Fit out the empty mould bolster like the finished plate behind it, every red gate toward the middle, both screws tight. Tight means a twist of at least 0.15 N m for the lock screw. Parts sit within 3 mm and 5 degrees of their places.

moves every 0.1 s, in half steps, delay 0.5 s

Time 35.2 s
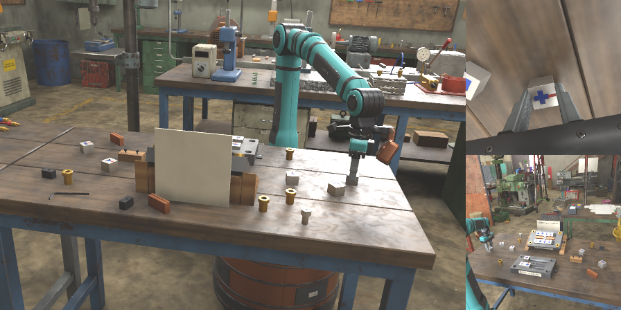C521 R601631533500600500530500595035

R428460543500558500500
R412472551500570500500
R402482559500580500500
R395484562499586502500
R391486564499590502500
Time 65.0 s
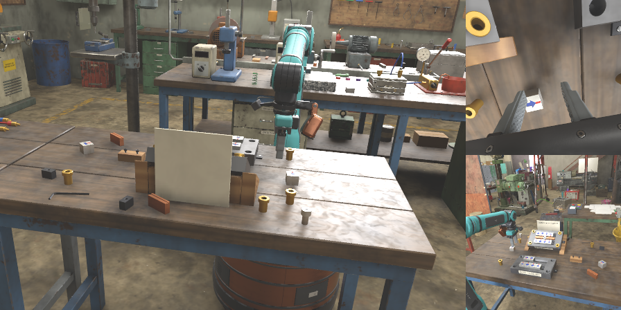C521 R546617536499600501510499600052

hold
hold
R499498502
hold
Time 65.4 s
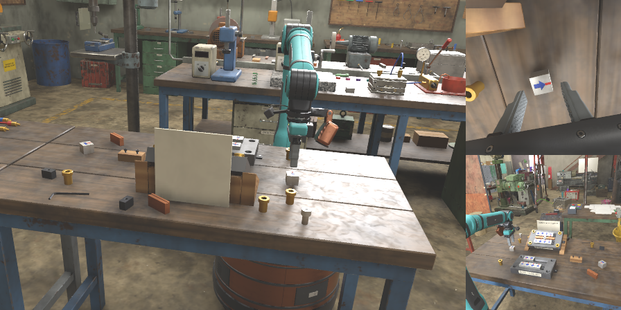C521 R554621529500600501508499600052

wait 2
R499512502500498500500
R499526502500496500500
R499538502
R499538502
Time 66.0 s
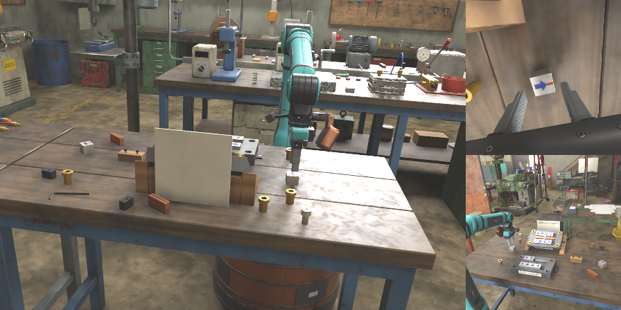C521 R554623529500600500508500600052

R499532502
R499524502
hold
R501506503
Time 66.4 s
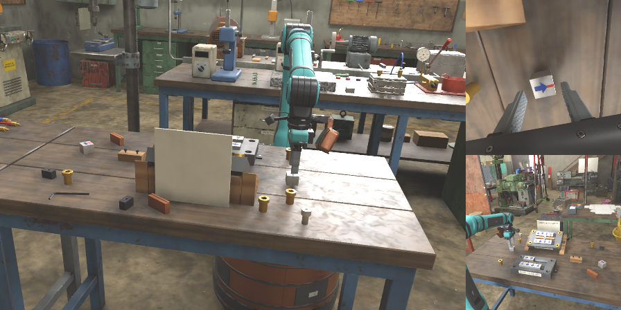C521 R554625529500600500507500600052

hold
R502498501498500499460
R502498501498500499460
R501498503500500500460
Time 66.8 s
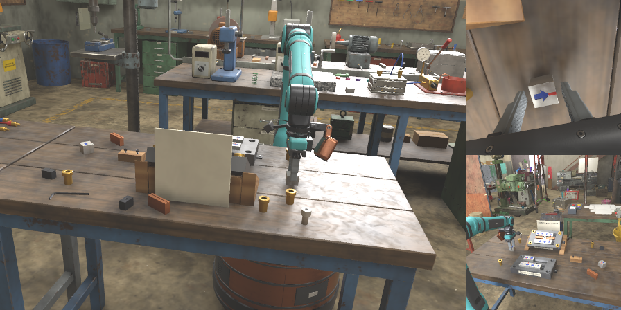C521 R554631529500600500506499600052

R501498503500500500490
R501498503500500500490
R499498502500500500490
hold
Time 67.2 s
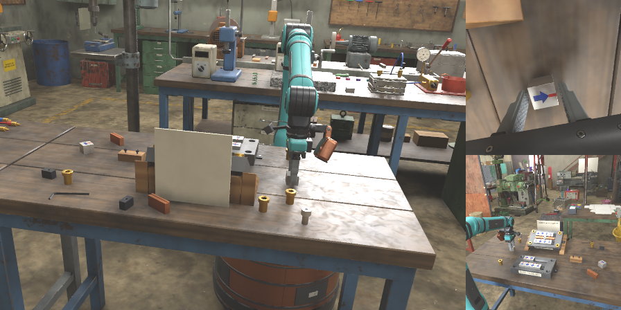C521 R554631529500600500506500600036

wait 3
R497472505
R489446512
R469434528
R448438545500502500500
R419454566500504500500
R396464582500506500500
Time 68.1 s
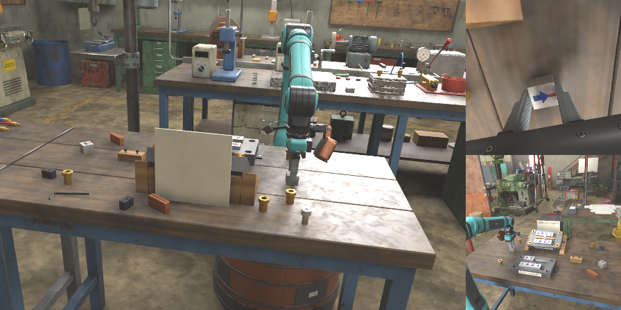C521 R554631529500600500506500600035

R379470597499508502500
R370472603501508503500
R368474606501508503500
R367474608
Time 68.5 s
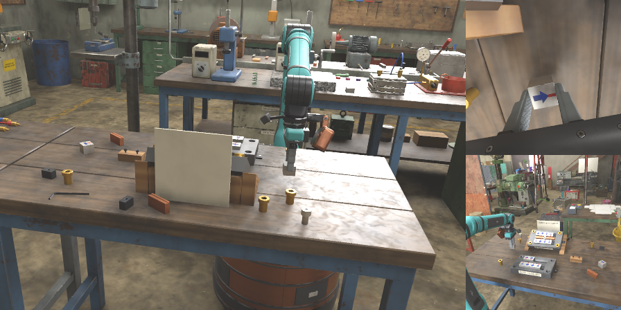C521 R550623532500600500506500600035

R368474606502506501500
R372476604502506501500
R386478594502508501500
R402482581
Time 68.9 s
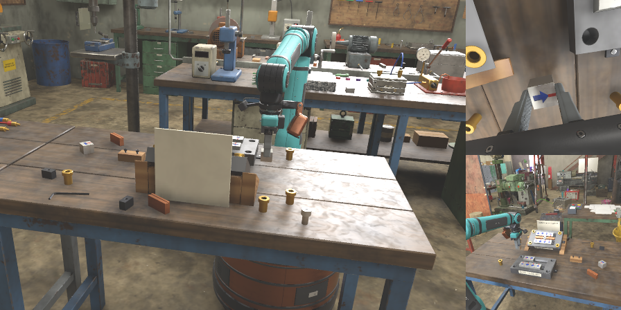C521 R532618546501600499510501599035

R423488564502504504500
R440498549
R459514535501502503500
R474526521
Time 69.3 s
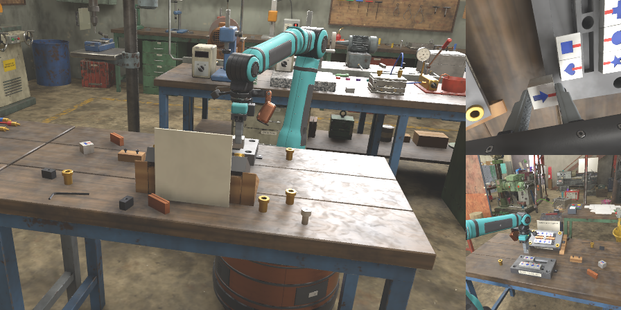C521 R511615562501600499513500599035

R488522511
hold
R499502504
hold
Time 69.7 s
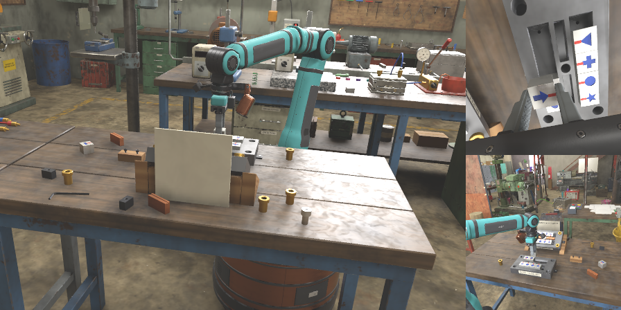C521 R497613573501600500516500599035

hold
hold
R502508501
R502518501
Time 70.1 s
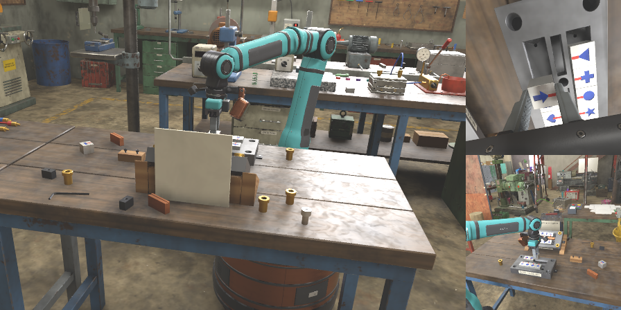C521 R494617576500600500517500599035

R502522501
R502518501
R501514503
R501512503
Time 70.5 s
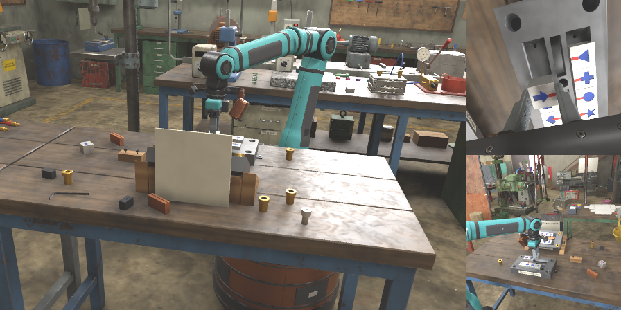C521 R494617576500600500517500599035

R502514501
R504516501
R504518501
R503516502
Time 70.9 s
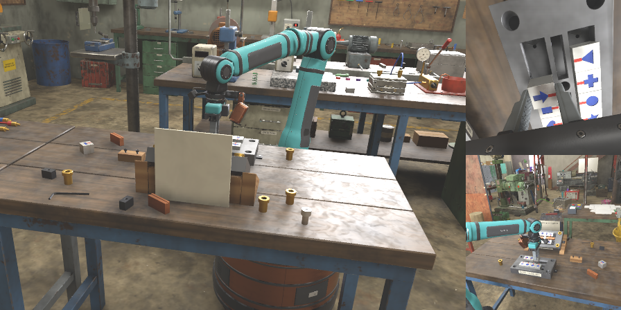C521 R494621576500600500517500599035

hold
hold
hold
R502500501502500501510
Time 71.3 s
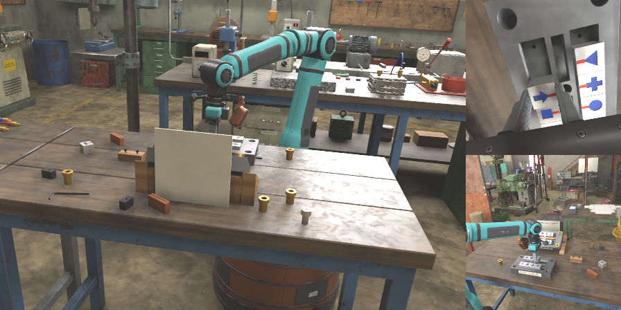C521 R494623576500600500517500599035

R502500501502500501508
hold
hold
R501494503
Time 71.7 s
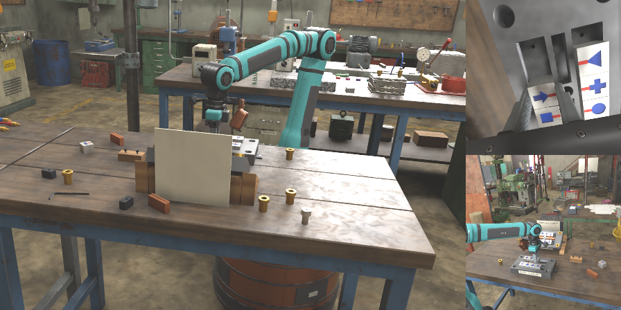C521 R494626576500600500517500599035

R501476503
R501454503
R502434501
R502424501
R502432501
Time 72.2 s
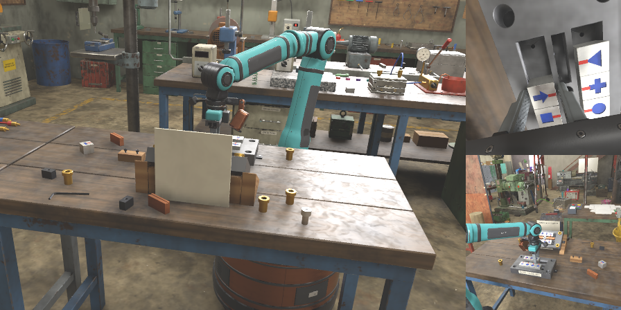C521 R494626576500600500517500599043

R499448502
R501470503
hold
hold
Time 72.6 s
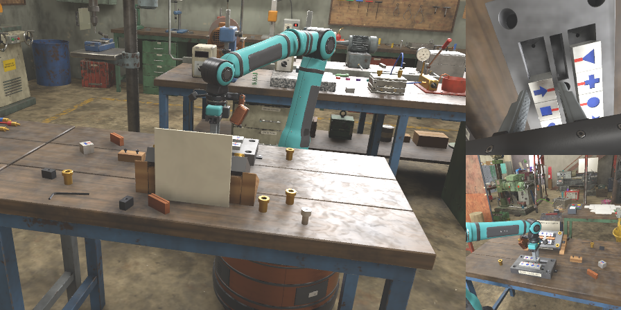C521 R494620576500600500517500599043

R502498501
hold
hold
B500498500
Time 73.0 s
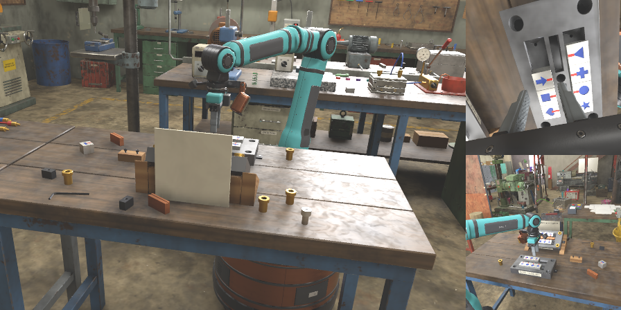C521 R494611576500600500517500599043

B499491500
B499480500
B498469500
B498459501
B497450501
B497443501
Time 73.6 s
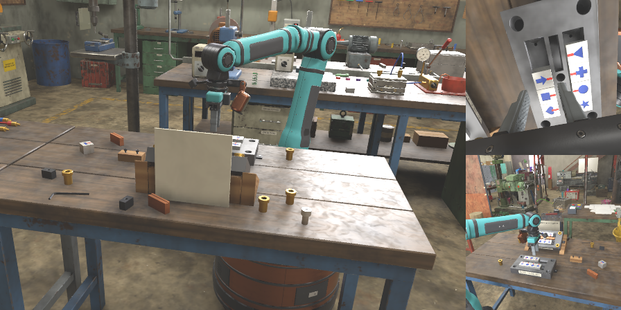C521 R494611576500600500517500599043

B496437500
B496432501
B496428501
B496427501
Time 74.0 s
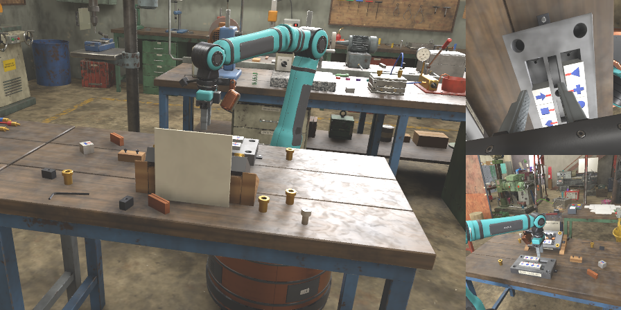C521 R484611581500600500517500599043

B496428500
B496431501
B496435501
B496440501
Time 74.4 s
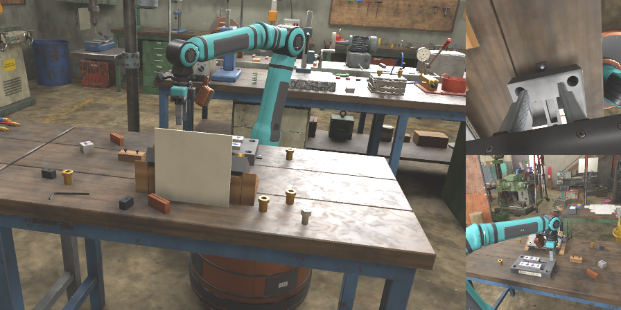C521 R461611591500600500516500599043

B497447500
B497456500
B498466500
B498476500
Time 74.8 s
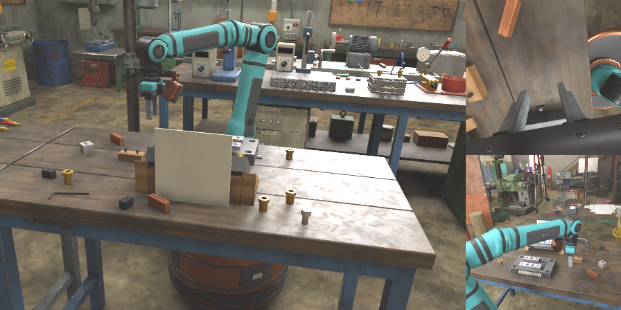C521 R434611603500600500516500599043

B499486500
hold
hold
hold
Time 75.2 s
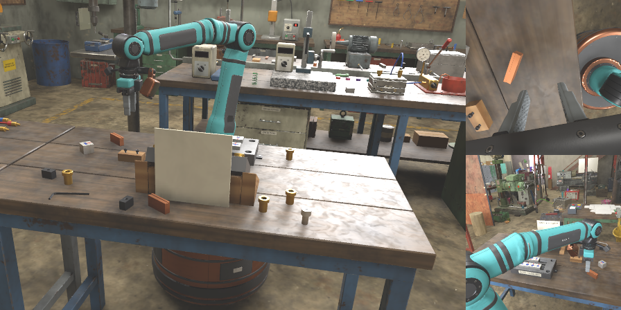C521 R414611613500600500516500599043

hold
hold
R488502475500514500509
R472506445500530500500
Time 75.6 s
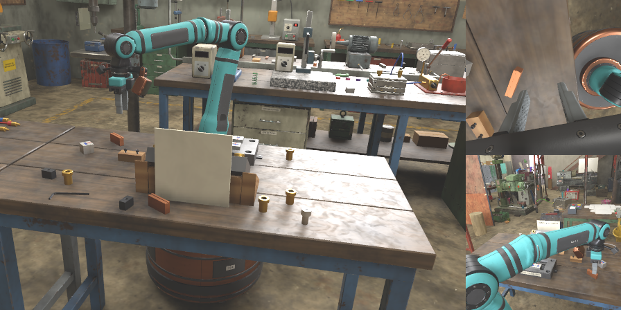C521 R408611615500600500516500599043

R452514410500548500500
R439518386500562500500
R434520373497568501500
R433518370497570501500
R438516381497564501500
